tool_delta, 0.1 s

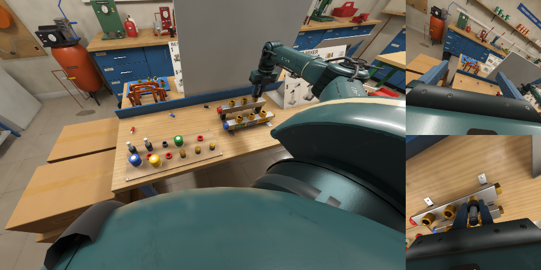R 283 404 624, 0 100 1, 99 0 14, 26. L -375 8 119, -16 23 96, 94 -25 22, 110. Base. Head -35 50. Camera 518, 0 76 65, 100 0 0

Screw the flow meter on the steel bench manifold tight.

R497499499501499550492 L500499498500500500500 B500500500 E501500
